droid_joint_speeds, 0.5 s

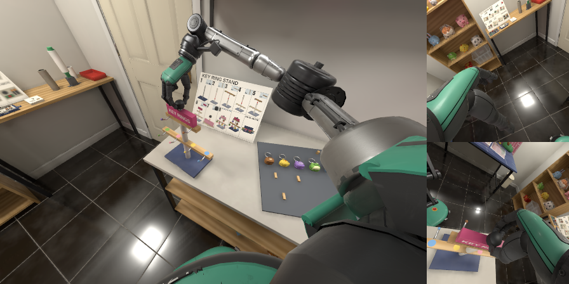R joints 91 30 -72 59 116 -92 -71, 553 -120 1115, -1 2 -100, -22 98 2, 23, tips 15 27 124, 23 66 125, 6 63 125, -10 43 56, -22 42 51. L joints 81 132 -40 126 108 -82 41, 253 463 1276, 11 -17 -98, -82 -57 1, 96, tips 15 12 123, 21 -106 124, 4 -106 125, -13 -107 122, -28 -104 102. Torso joints 320. Base. Head -25 43. Camera 99 -35 1378, 63 -31 -71, -42 -91 2

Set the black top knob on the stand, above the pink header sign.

[-0.03, 0.00, 0.00, 0.01, -0.01, 0.02, -0.01, 0.92, 0.000, 0.000, 0.000, 0.000, 0.000, 0.000, 0.000, 0.000, 0.000, 0.000, 0.000, 0.000, 0.000, 0.000, 0.000, 0.00, 0.00, 0.00, 0.00, 0.00, 0.00, 0.00, 0.00, 0.000, 0.000, 0.000, 0.000, 0.000, 0.000, 0.000, 0.000, 0.000, 0.000, 0.000, 0.000, 0.000, 0.000, 0.000, 0.000, 0.000, 0.000, 0.000, 0.00, 0.00]
